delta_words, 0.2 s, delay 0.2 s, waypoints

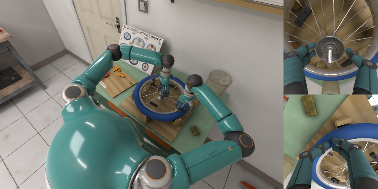R 247 703 453, 0 100 0, -99 0 -14, 6, tips 0 -12 145, 12 11 147, -12 11 147. L 139 692 591, 2 100 0, -13 1 99, 79, tips 0 49 146, 12 -47 147, -12 -47 147. Base. Camera 820, 0 78 63, 100 0 0

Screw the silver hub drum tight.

R down 6 near 1 tipaway 0 open 4t500496502i500502502m500500500 L right 1 away 1 ccw 11 tipleft 1 close 10t500495500i500501500m500507500 B500500500
